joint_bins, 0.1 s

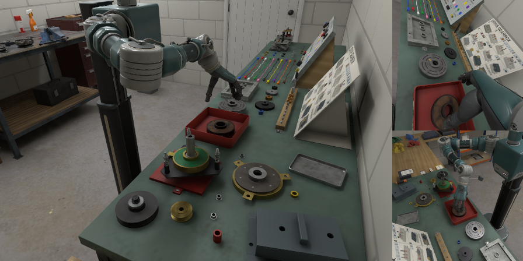R joints 87 37 -96 129 57 -63 54, 405 41 129, -5 -3 -100, 69 72 -6, 96, tips 15 -12 123, 21 106 124, 4 106 125, -13 107 121, -28 104 102. Torso joints 735. Base. Camera 713 -848 534, -37 78 -51, 91 42 -2

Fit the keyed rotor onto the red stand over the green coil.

126 110 127 121 119 123 141 255 128 128 128 128 128 128 128 128 128 128 128 128 128 128 128 126 128 128 128
